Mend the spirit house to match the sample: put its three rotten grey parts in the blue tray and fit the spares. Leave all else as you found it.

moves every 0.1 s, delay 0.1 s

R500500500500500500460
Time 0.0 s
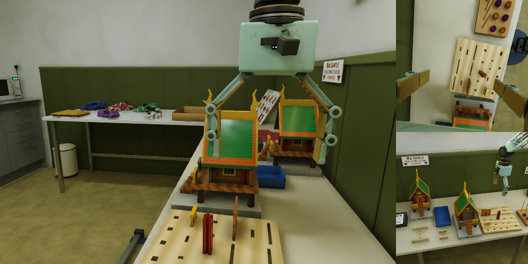C514 R534543364500600500401500514176e446381348

R500497507500504500460
R499492518500511500460
R498487528500516500460
R497485532500518500460
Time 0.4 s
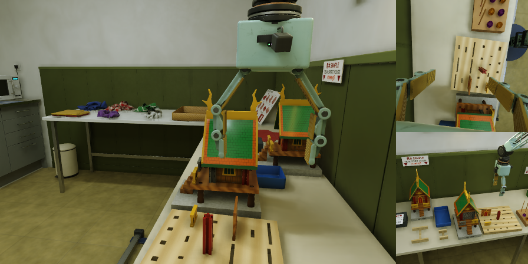C514 R533541369500600500403500524145e445381349

R497485532500518500460
R497485533500518500460
R497486533501519500460
R497486532501519500460
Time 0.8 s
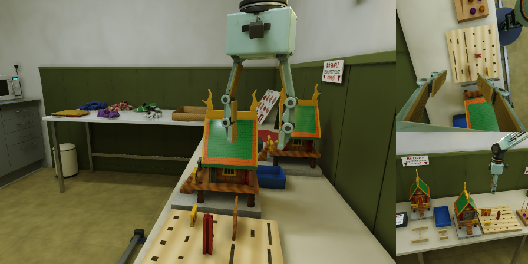C514 R532535383500600499413501549087e442379355

R498486532501518500460
R498486533501518501500
R498486532501519501500
R497486532501519500500
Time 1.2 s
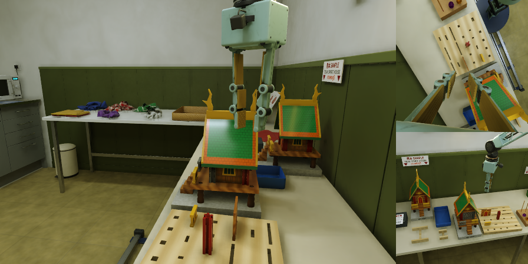C514 R531528398500600499433501574040e439379362

R497486532501519500500
R497485533502518500500
R498486532502518500500
R497485532501519500500
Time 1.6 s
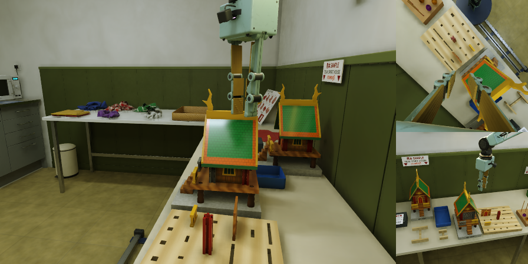C514 R529521412500600499455501589040e436379367

R498486533501519500500
R498486533501518500500
R497486532501518500500
R497486532501519501500
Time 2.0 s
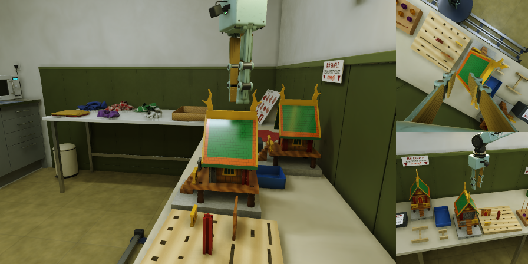C514 R528515425501600499482501598040e435380373

R498486533501519501500
R498485532501518500500
R497487528501515500500
R498491520501512500500
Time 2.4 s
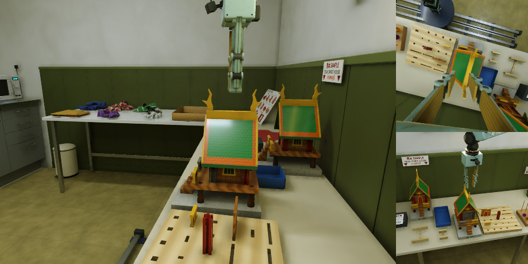C514 R527509438500600499508501600040e435382379

R500496512501507500500
R499498506501503500500
R500499502501501500500
hold
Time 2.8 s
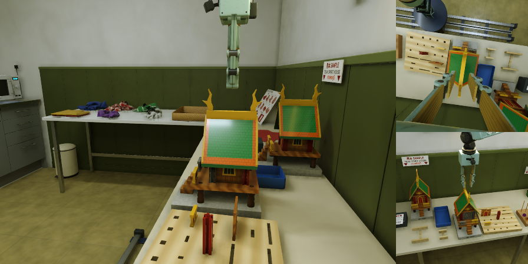C514 R526508442500600499515501599040e435382380

hold
hold
R500501500
R499510500
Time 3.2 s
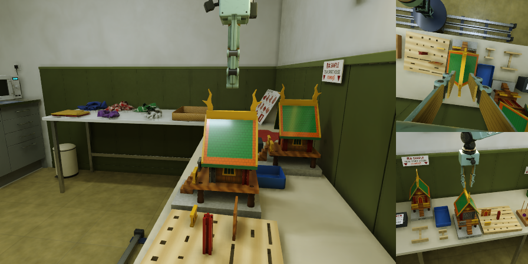C514 R526508442500600500515500599040e435382380

R499520500501500500500
R499531500
R500535500
R500536500
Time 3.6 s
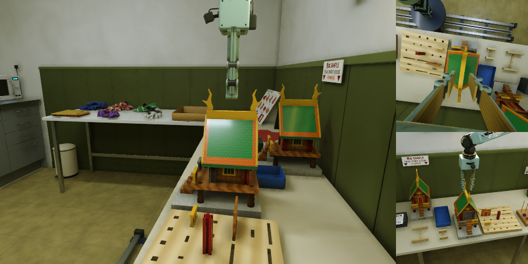C514 R526519442500600500515500599040e438384382

R500534500
R500526500
R500516500500500499460
R499507500
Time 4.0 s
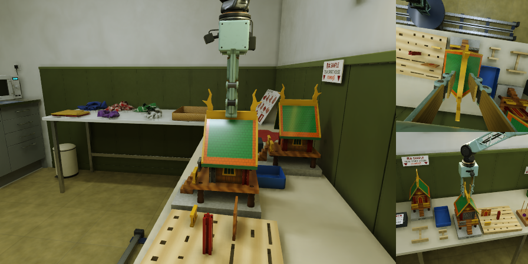C514 R526531442500600500515500599040e441387385

R499503500
R500501500
hold
hold
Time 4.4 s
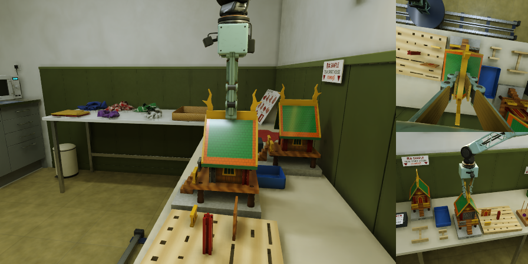C514 R526531442500600500515500599015e441387385

hold
hold
R500485500
R500469500
R501453498
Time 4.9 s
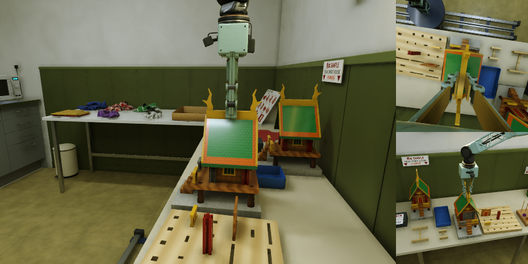C514 R526528442500600500515500599015e439386383

R504447496
R509446489
R515450482
R522460472
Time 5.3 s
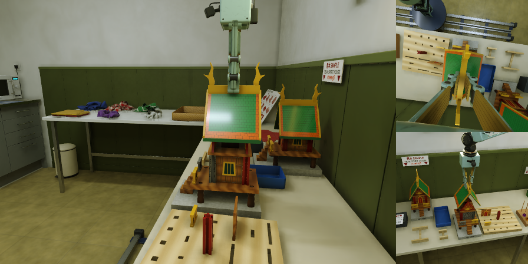C514 R528509440501600500515500599015e435382379

R528470465
R533481460
R535490458
R535498457
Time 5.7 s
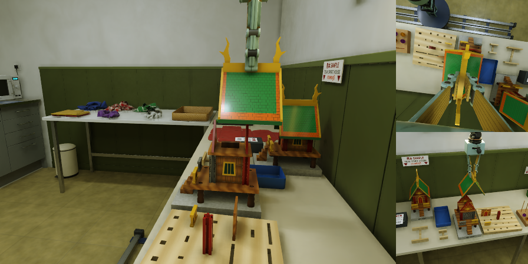C514 R541495424499600501515499599015e440382370

R535502456
R535504456
R535505456
R535507457
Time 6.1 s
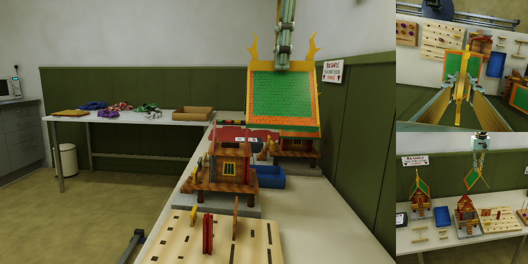C514 R555496406499600501515499599015e450386363

R534509457
R533514459
R532521460
R530530464
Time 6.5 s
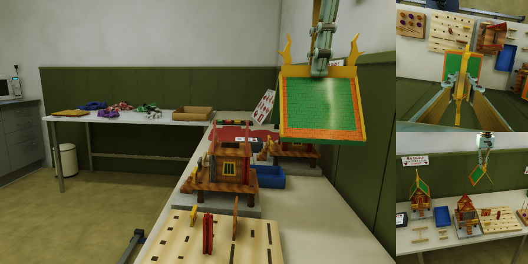C514 R570501389499600501515499599015e461392357

R526537469
R520544476
R515549482
R509553489
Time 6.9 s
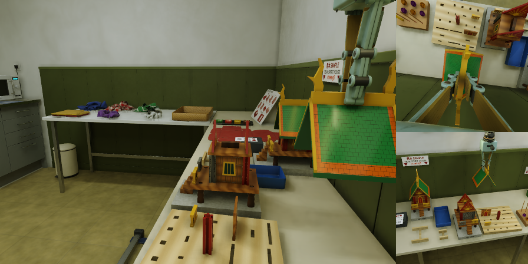C514 R579515377499600501515499599015e469398354

R505555494
R502555498
R500555500
R499556501
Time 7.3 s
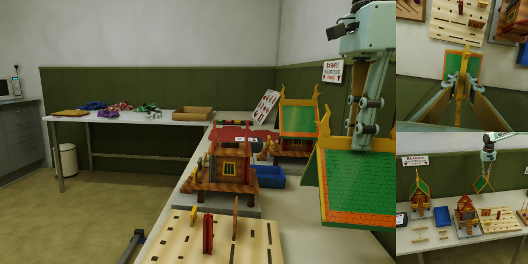C514 R583538374500600500515500599015e476405353

R499554501
R499551501
R499543501
R500530501
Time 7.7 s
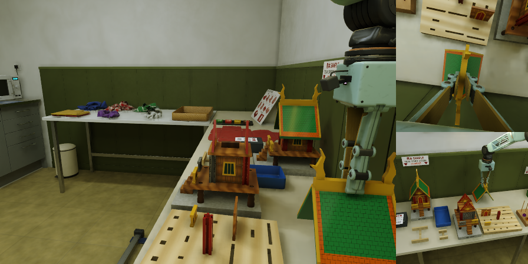C514 R582561374500600500515500599015e484413355

R499517500
R499507500
R499503500500500500524
hold
